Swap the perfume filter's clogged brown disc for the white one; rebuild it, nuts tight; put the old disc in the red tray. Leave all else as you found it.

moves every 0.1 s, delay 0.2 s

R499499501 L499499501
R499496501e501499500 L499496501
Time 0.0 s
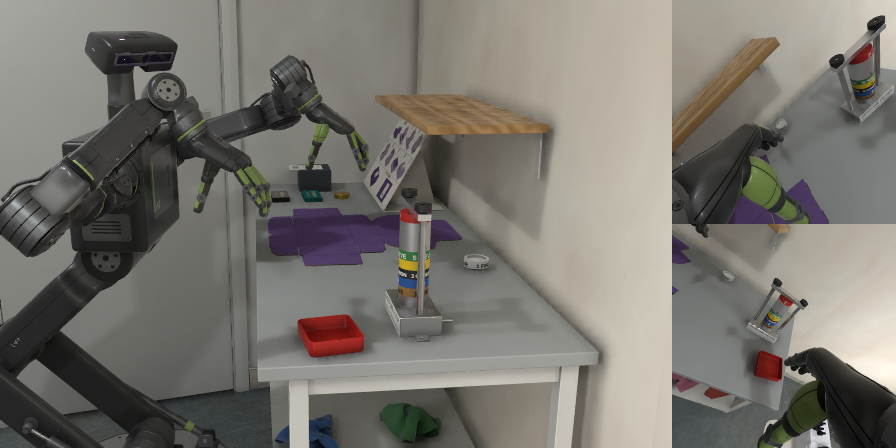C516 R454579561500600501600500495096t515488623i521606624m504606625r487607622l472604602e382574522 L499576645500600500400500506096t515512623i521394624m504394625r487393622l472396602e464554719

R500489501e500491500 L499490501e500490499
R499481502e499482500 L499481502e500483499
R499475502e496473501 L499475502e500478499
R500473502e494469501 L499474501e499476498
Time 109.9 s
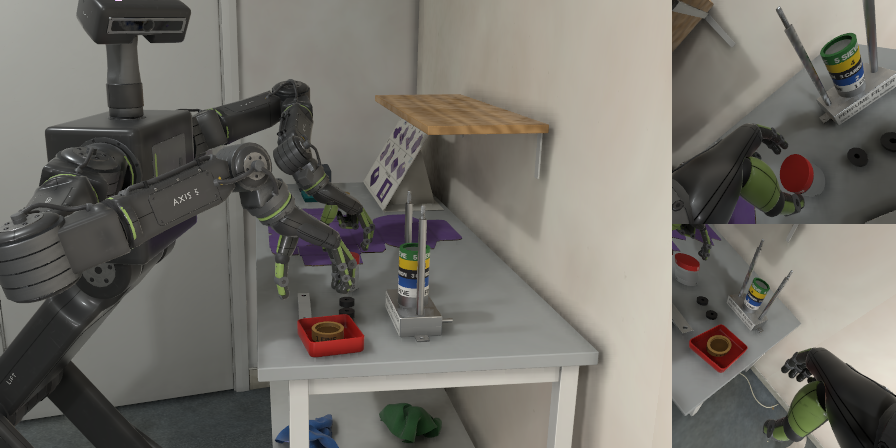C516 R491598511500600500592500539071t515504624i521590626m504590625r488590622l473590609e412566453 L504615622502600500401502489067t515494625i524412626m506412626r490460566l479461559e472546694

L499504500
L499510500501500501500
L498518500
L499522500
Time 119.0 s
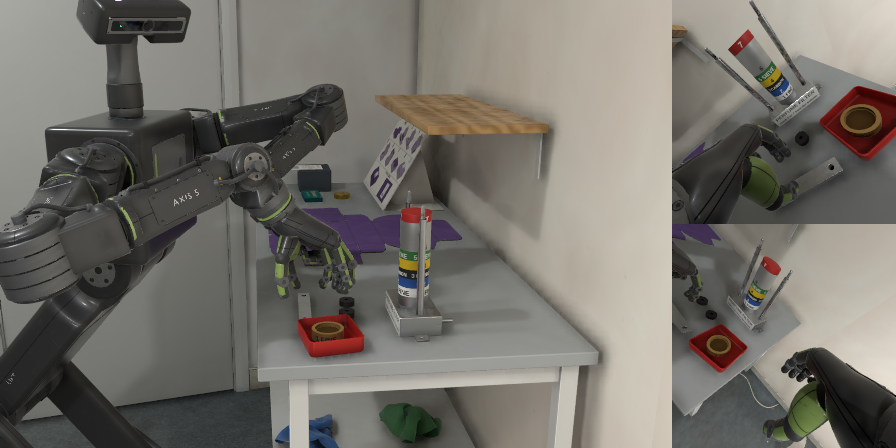C516 R491598511500600500592500539071t515504624i521590626m504590625r488590622l473590609e412566453 L485625589504600500400504492035t515478624i523428626m506428625r490460566l479461560e493545647

hold
hold
hold
hold
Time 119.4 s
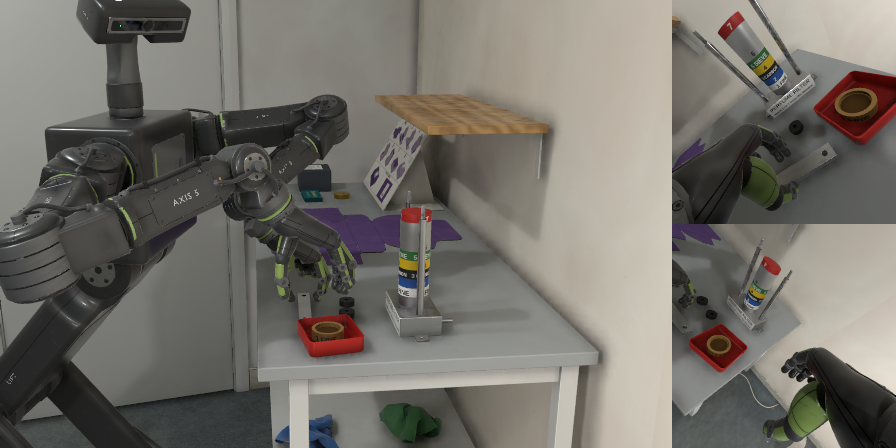C516 R491598511500600500592500539071t515504624i521590626m504590625r488590622l473590609e412566453 L483631590504600500400504492035t515478624i523428626m506428625r490460566l479461560e494550644

L500505501501501500500
L500511501501502500500
L500513501
L500512501t500495500i500506500m500505500
L499507501
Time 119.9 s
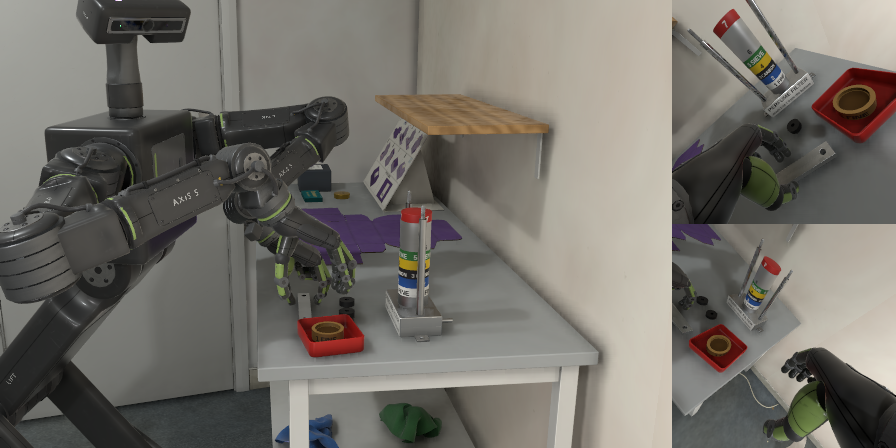C516 R491598511500600500592500539071t515504624i521590626m504590625r488590622l473590609e412566453 L483634590504600501400504494035t515478624i523428626m506428625r490460566l479461560e495553644

L499503501t500495500i500507500m500505500
Lt500495500i500507500m500505500
Li500507500m500505500
Lt501495500i500501499m500505500
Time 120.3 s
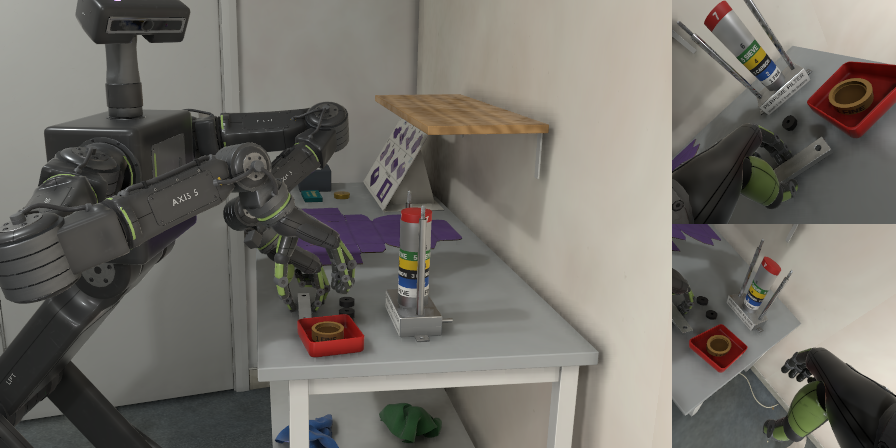C516 R490598511500600500592500539071t515504624i521590626m504590625r488590622l473590609e412566453 L483636590504600500400504494027t515475624i523434626m506433625r490460566l479461560e495554643

Lt501499500m500506500
Lt501497499i500503499m500501499
Lt501489498i499508499m500504498r500500499l500500499
Lt502480495i499511498m499507497r500500497l501500497
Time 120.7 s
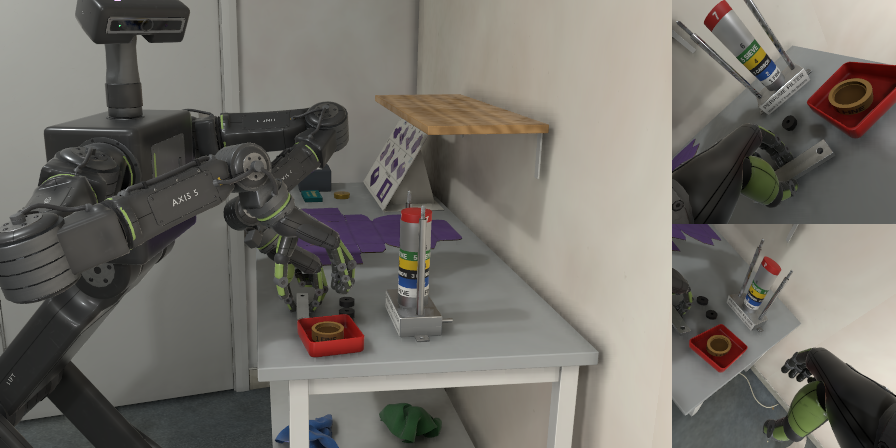C516 R490598511500600500592500539071t515504624i521590626m504590625r488590622l473590609e412566453 L483636589504600500400504494022t514475625i524437625m507438626r490460566l479461560e495554644

Lt502475493i498511497m499509496
L500500502i498511496r500500497l501499497
L500497502t503476493i498512496m500510496r500500497l501500497
L500493501r500500497l500500498e500493499
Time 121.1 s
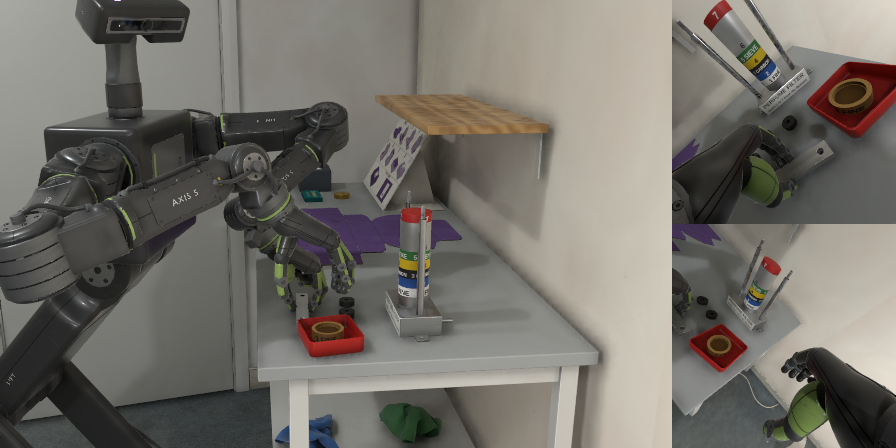C516 R490598511500600500592500539071t515504624i521590626m504590625r488590622l473590609e412566453 L483636589504600500400504494019t514474624i524440626m506440625r490460564l479461557e495554644

L500490501r500500497l500500498e499490499
L499492501
Lr500499497l500499498
hold
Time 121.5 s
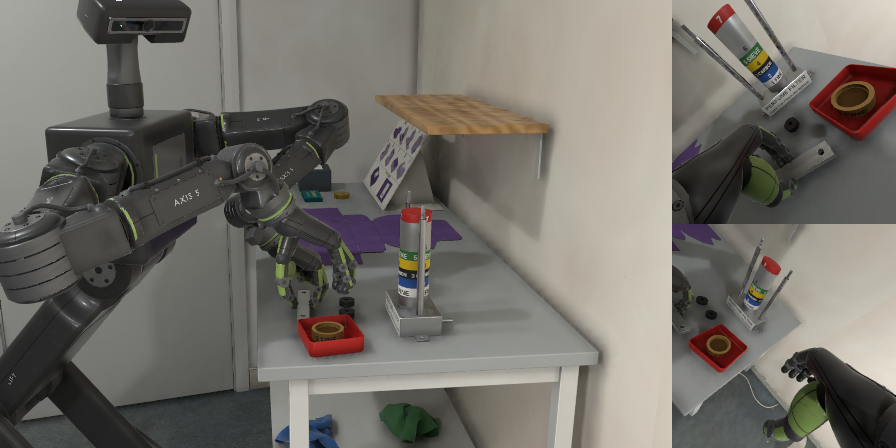C516 R491598511500600500592500539071t515504624i521590626m504590625r488590622l473590609e412566453 L483634590504600501400504494019t514473625i524440626m507439625r490460560l479461554e495552644

hold
Lr500499499l500499499
L499497501
L499490501
L501482500r499499499l500499499
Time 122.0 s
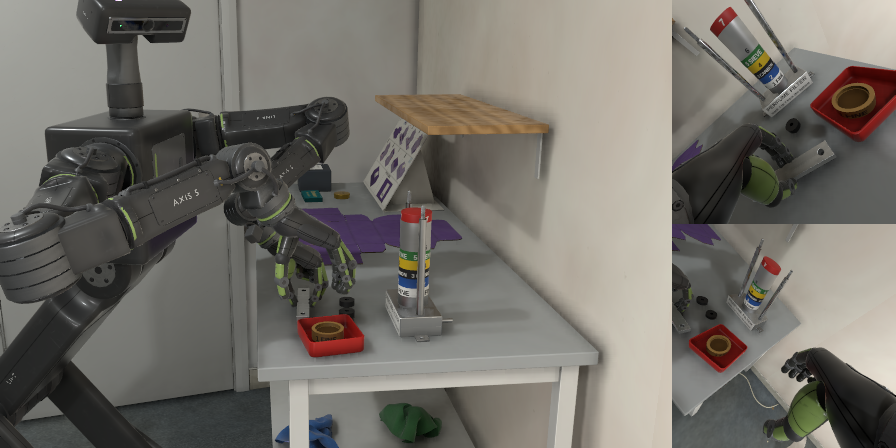C516 R491598511500600500592500539071t515504624i521590626m504590625r488590622l473590609e412566453 L483633590504600501400504494019t514473625i524440626m507439625r490459557l478459552e495551644

L507472499
L513464498499499501500e493472516
L519456497e490468520
L522452496499499500500e488469520
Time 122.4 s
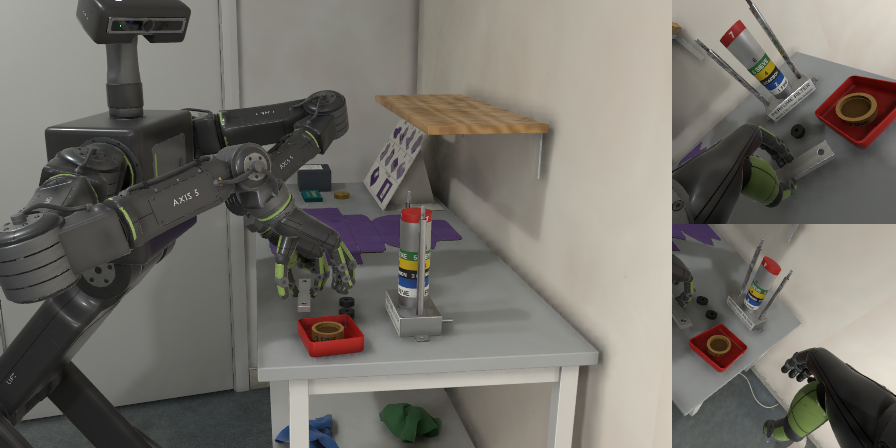C516 R491598511500600500592500539071t515504624i521590626m504590625r488590622l473590609e412566453 L486624589504600501400504493019t514473625i524440626m507439625r490458556l478458551e493543648

L522451496499499500500e487472519
L522450496499499500500e487475517
L522450497499499500500e488479514
L522450497499499500500e488480509
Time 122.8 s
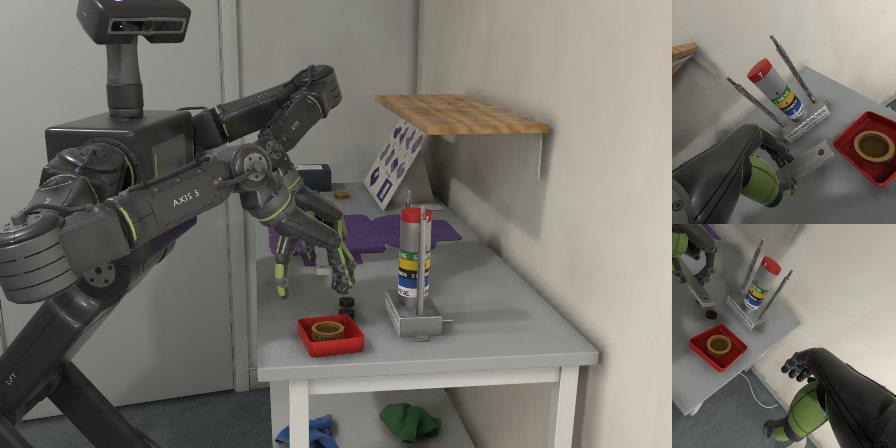C516 R491598511500600500592500539071t515504624i521590626m504590625r488590622l473590609e412566453 L494607587504600500400504492019t514473625i524440626m507439625r490458556l478458551e489533655

L523450496499499500500e489482506
L524452496499499500500e491485503
L528459495499499500500e495490498
L533468494499499500500e499495493
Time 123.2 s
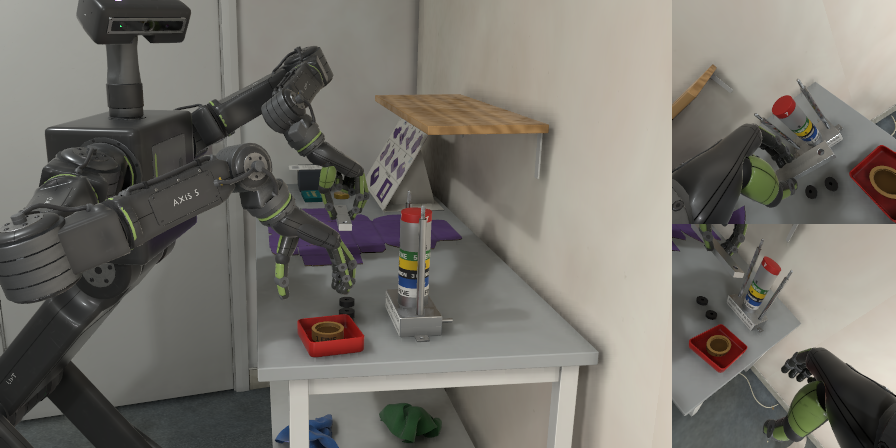C516 R491598511500600500592500539071t515504624i521590626m504590625r488590622l473590609e412566453 L506582585503600499401503490019t514473625i524440626m507439625r490458556l478458551e482523660

L542481492499499500500e504501488
L547492491499499500500e507506484
L545498492t504476493i498513495r500499500
L538501493499499499500
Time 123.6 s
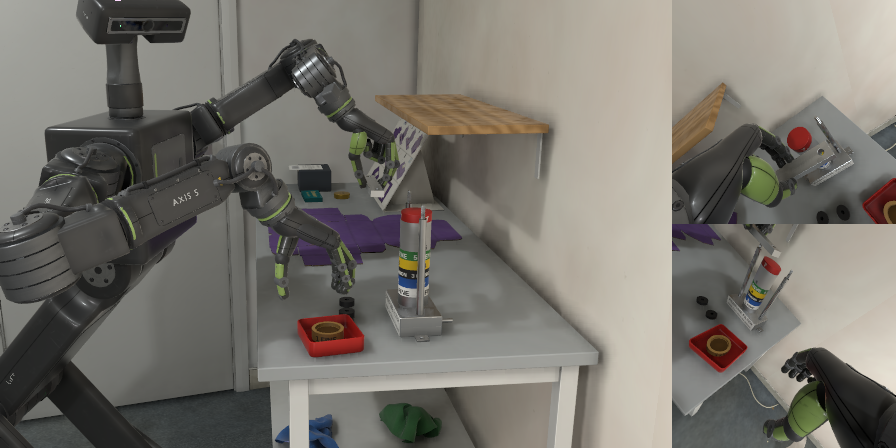C516 R491598511500600500592500539071t515504624i521590626m504590625r488590622l473590609e412566453 L520571582503600498401502489019t514473625i524440626m507439625r490458556l478458551e483522657

L524504496
L510507499500499499500
L503504501
L500501501
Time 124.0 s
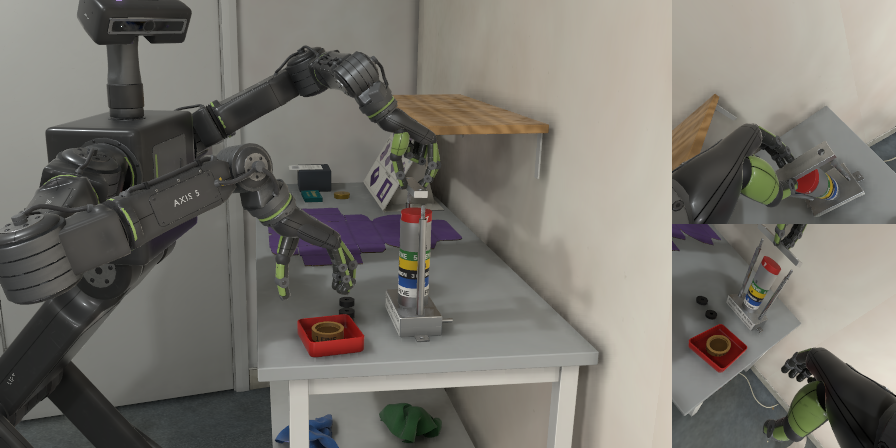C516 R491598511500600500592500539071t515504624i521590626m504590625r488590622l473590609e412566453 L537572578502600497401502487019t515473625i525441626m507439625r490457556l478458551e486526651

hold
hold
L499501501
L499503501500499501500
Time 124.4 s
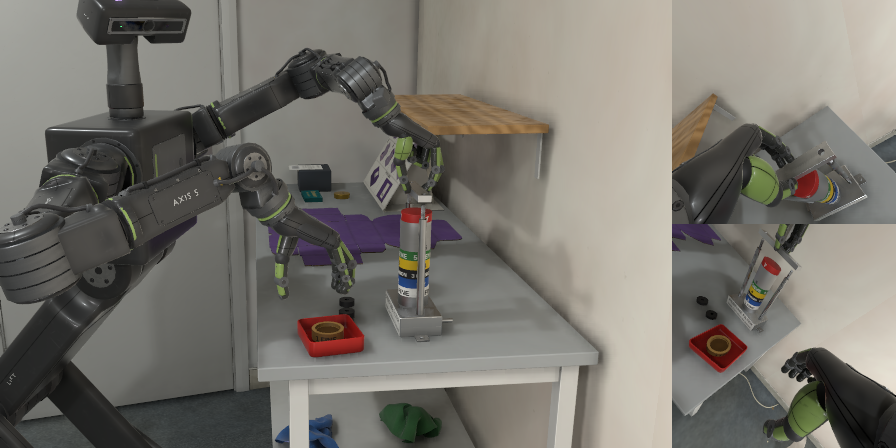C516 R491598511500600500592500539071t515504624i521590626m504590625r488590622l473590609e412566453 L538573578503600497401502487019t515473625i525441626m507439625r490457556l478458551e487526650

L498505501501499502500
L498507501
L499509501
L499511501
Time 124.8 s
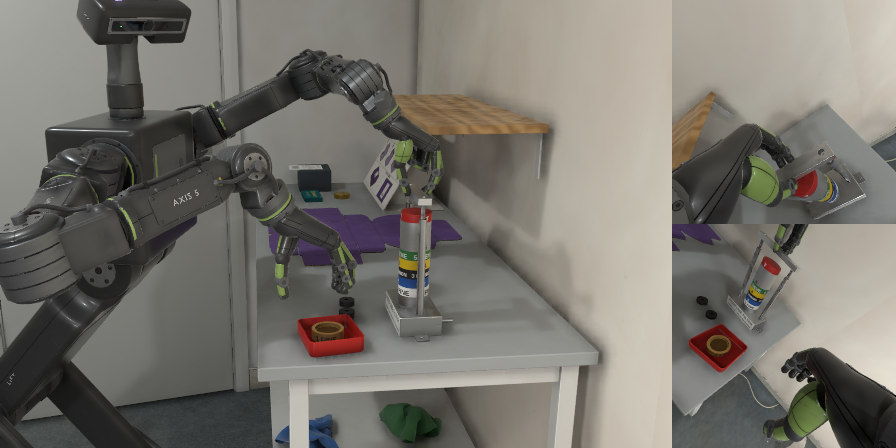C516 R491598511500600500592500539071t515504624i521590626m504590625r488590622l473590609e412566453 L537575578501600498401501486019t515473625i525441626m507439625r490457556l478458551e487527650

L499510501
L500508502
hold
L499500501t505476493i497513495m498509496
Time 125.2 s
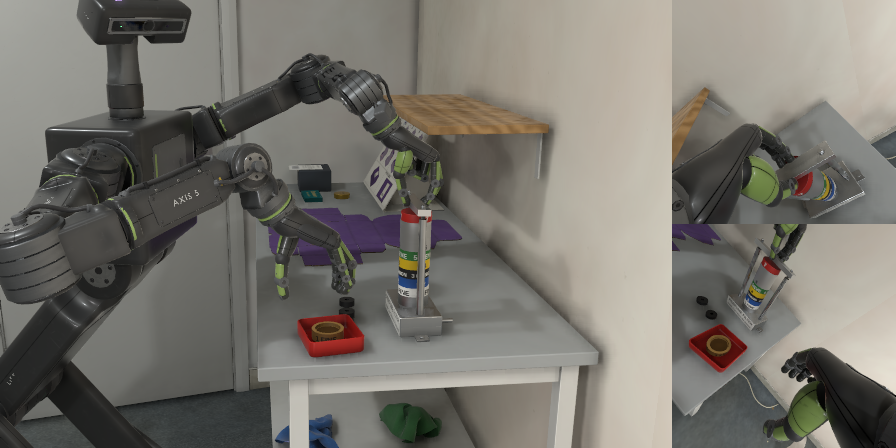C516 R491598511500600500592500539071t515504624i521590626m504590625r488590622l473590609e412566453 L537580578501600498401501486019t515473625i525441626m507439625r490457556l478458551e488529650

hold
hold
Lt502488497i499507498m500504498
Lt499500500i501500500m501500500
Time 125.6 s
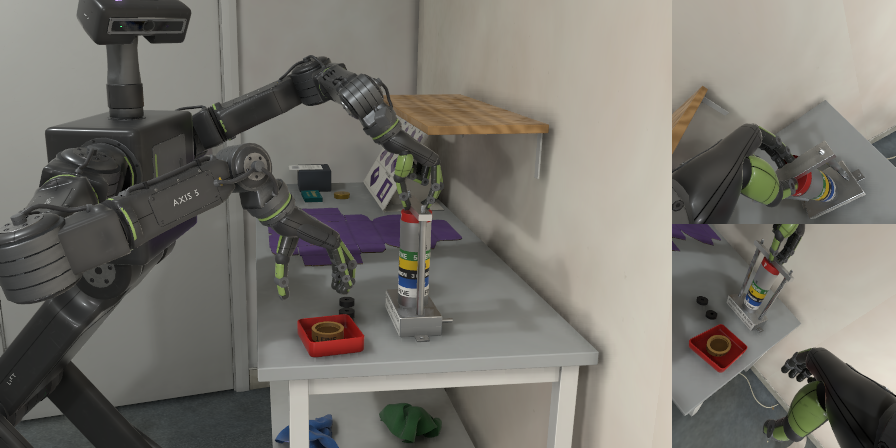C516 R491598511500600500592500539071t515504624i521590626m504590625r488590622l473590609e412566453 L538581578501600498401501486019t515474625i524441626m506440625r490457556l478458551e488530650

Lt500502500i500498500m501498500
Lt500503500i500496500m500496500
Lt500506500i500488500m500490500r500501502l500501501
Lt500505499i499490499m500492500r500500504l501502505
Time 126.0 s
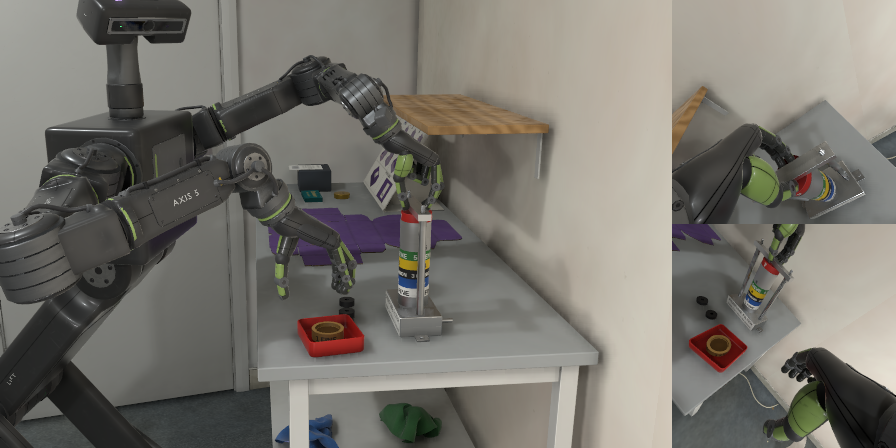C516 R491598511500600500592500539071t515504624i521590626m504590625r488590622l473590609e412566453 L538581578501600498401501486023t515476625i525439626m507438625r490457556l478458551e488530650

Lt500499499i499494499r500501504l500501503
Li499499500r500503504l501501505
L499495501r500502504l501501504
L499487501i500501500r500501505e497492499
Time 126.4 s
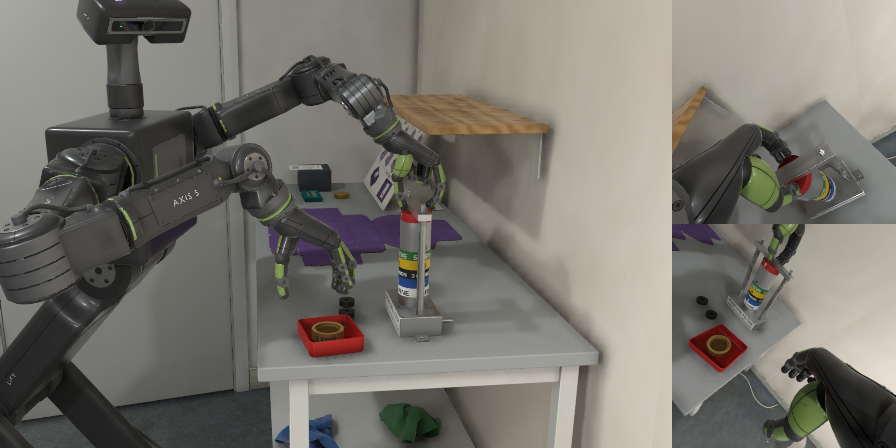C516 R491598511500600500592500539071t515504624i521590626m504590625r488590622l473590609e412566453 L538581578501600498401501486035t515479624i524429625m507430625r490459561l478460555e488530650

L494485501l500500502
L487491500t500499500l500500501
L475497499
L461497497
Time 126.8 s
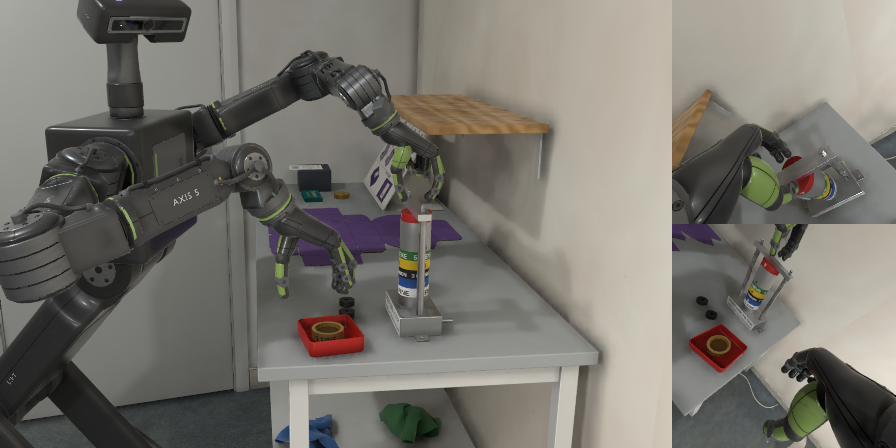C516 R491598511500600500592500539071t515504624i521590626m504590625r488590622l473590609e412566453 L535577578501600498401501486033t515477624i524430625m507429625r490460566l478460559e487527650

L454498498e494489503
L455502499e494490502
L464511503500500500500t500504500i500496500m500496500e497497503
L476522509500501500500e501505506
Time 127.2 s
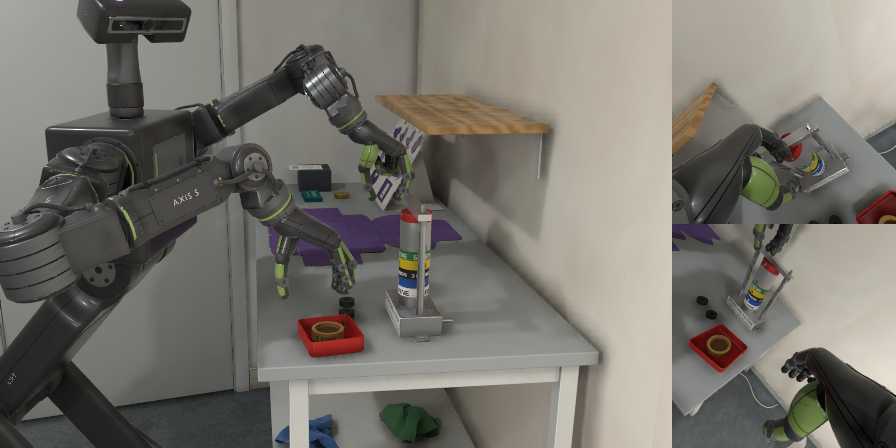C516 R491598511500600500592500539071t515504624i521590626m504590625r488590622l473590609e412566453 L519576576502600498401501486032t515477624i524430625m507429625r490460566l478461559e485524651

L486533515500501500500
R500499502 L491542519501501500500
L493547521
L493548521501501499500e507521511
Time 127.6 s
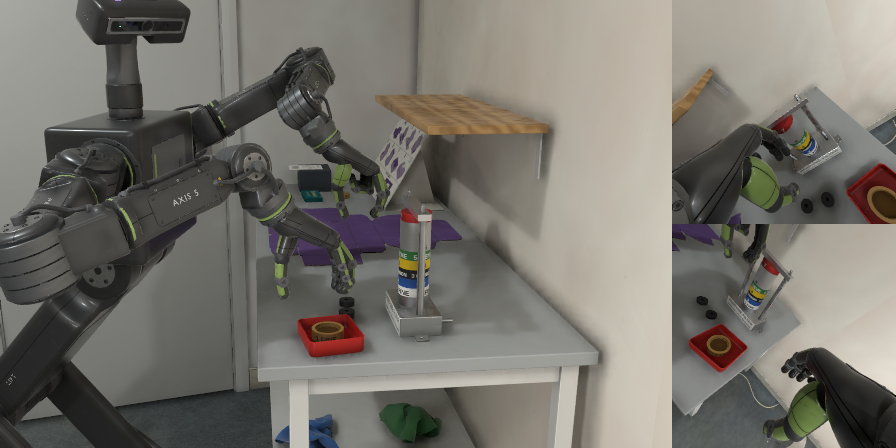C516 R491598511500600500592500539071t515504624i521590626m504590625r488590622l473590609e412566453 L510588580502600498401502487040t515480624i524426625m507426625r490460566l478461559e485525654

L493547521e506521510
L492547521500501499500e506524509
L493546521500501499500
L493545520501501499500
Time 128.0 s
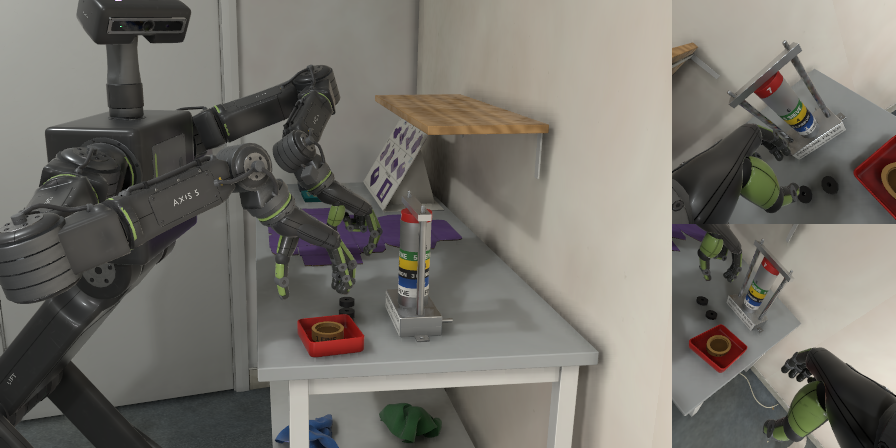C516 R491598511500600500592500539071t515504624i521590626m504590625r488590622l473590609e412566453 L507612591503600499401503489040t515480624i524426625m507425625r490460566l478461559e489538660

L494538516
L497527510
L499515505e501508498
L499506502
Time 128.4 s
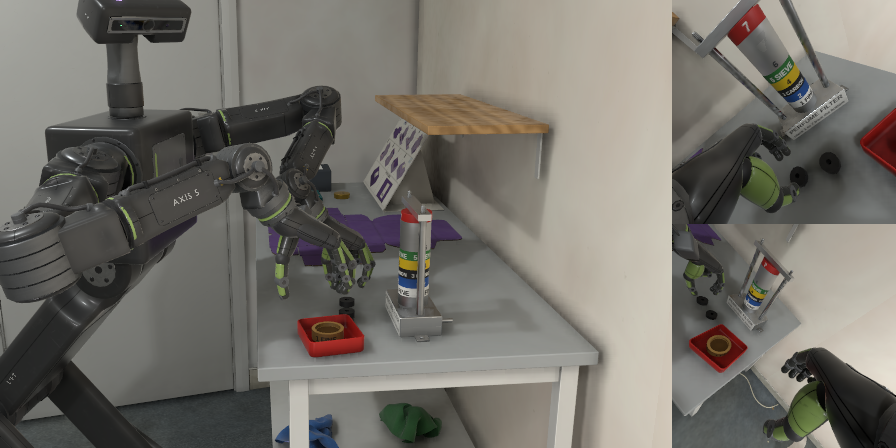C516 R491598511500600500592500539071t515504624i521590626m504590625r488590622l473590609e412566453 L505628597504600500401504490040t515480624i524426625m507425625r490460566l478461559e491547663

hold
hold
hold
hold
hold
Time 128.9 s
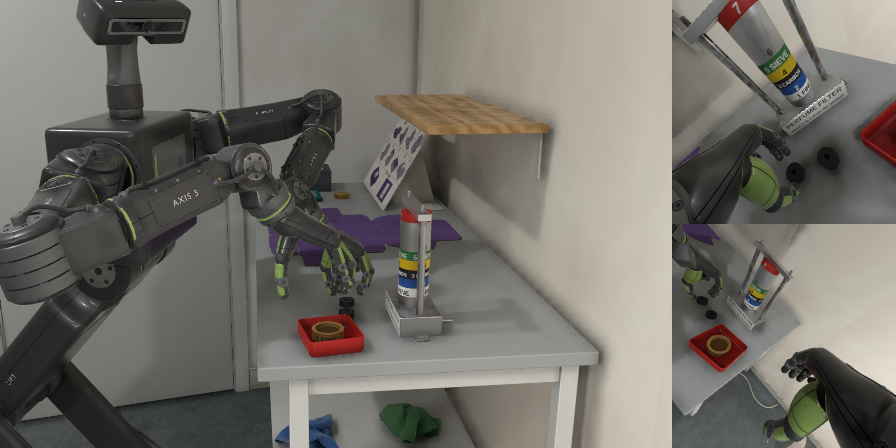C516 R491598511500600500592500539071t515504624i521590626m504590625r488590622l473590609e412566453 L504630597504600500401504490040t515480624i524426625m507425625r490460566l478461559e491549662

L500499501
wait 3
L499504501
L498509501500500499500
L499511500
L499511500t500495500i500505500m500505500
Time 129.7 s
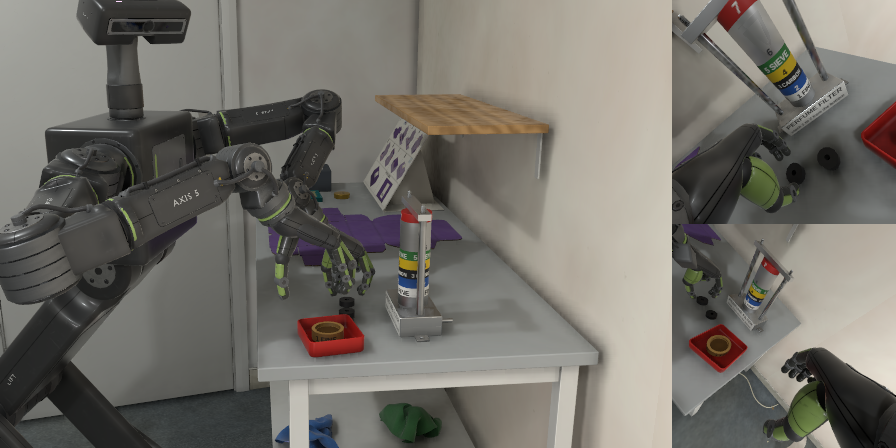C516 R491598511500600500592500539071t515504624i521590626m504590625r488590622l473590609e412566453 L504632597504600500401504490040t515480624i524426625m507425625r490460566l478461559e491551662

L499507501
Li500505500m500505500
Lt500497500i500505500m500505500
Lt500497500i500505500m500505500
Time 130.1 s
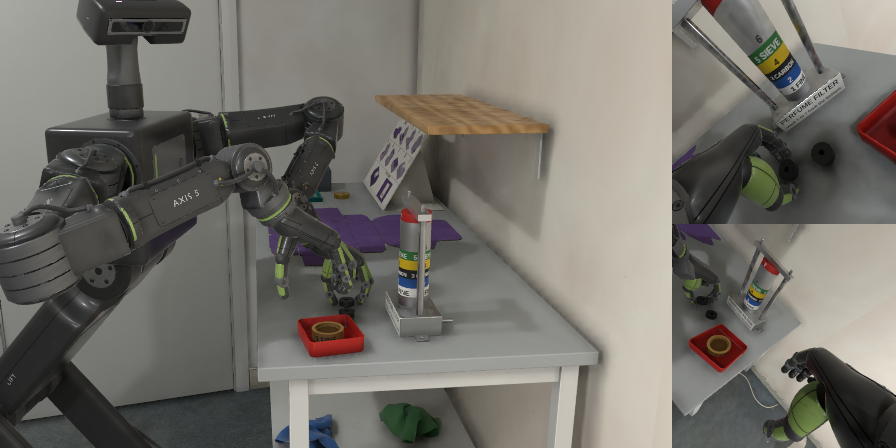C516 R491598511500600500592500539071t515504624i521590626m504590625r488590622l473590609e412566453 L504636597505600500401505490033t515477624i524430625m507429625r490460566l478461559e492553661

L500499501t500500501i500505500m500505500
Lt500498500i500501500m500502500
Lt501490498i499503499m499503498r500500499l501500499
Lt502483495i499505498m499505497r500500497l501500497
